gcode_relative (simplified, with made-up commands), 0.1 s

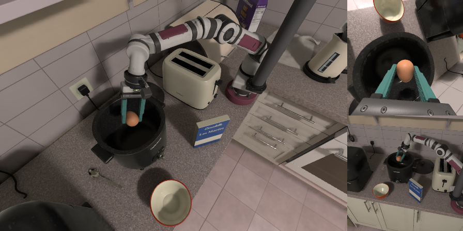R 329 534 245, 5 41 -91, 62 70 35, 46. Camera 51 740 726, 26 -49 -83, -89 -45 -1

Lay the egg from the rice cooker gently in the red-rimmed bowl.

G91 G1 X-15.9 Y10.1 Z1.1 A0.5 B2.3 C-2.7 S44.1
